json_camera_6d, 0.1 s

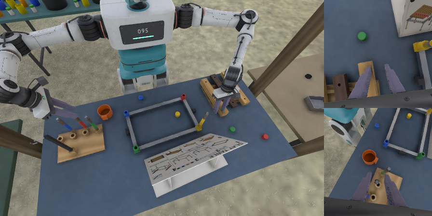R -416 19 712, 32 28 90, 53 74 -42, 38. L 343 11 911, 4 66 75, -95 27 -19, 40. Base. Camera 854, 3 -50 -86
{"right": {"position": [-0.416, 0.019, 0.712], "rotation": [0.785, -0.613, -0.088, 0.529, 0.737, -0.421], "gripper": 0.038}, "left": {"position": [0.343, 0.011, 0.911], "rotation": [0.324, 0.701, -0.635, -0.945, 0.269, -0.185], "gripper": 0.040}, "base": [0.000, 0.000, 0.000]}

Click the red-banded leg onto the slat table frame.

{"right": {"position": [-0.416, 0.032, 0.735], "rotation": [0.785, -0.613, -0.089, 0.528, 0.738, -0.420], "gripper": 0.038}, "left": {"position": [0.343, 0.011, 0.911], "rotation": [0.324, 0.701, -0.635, -0.945, 0.268, -0.186], "gripper": 0.040}, "base": [0.000, 0.000, 0.000]}
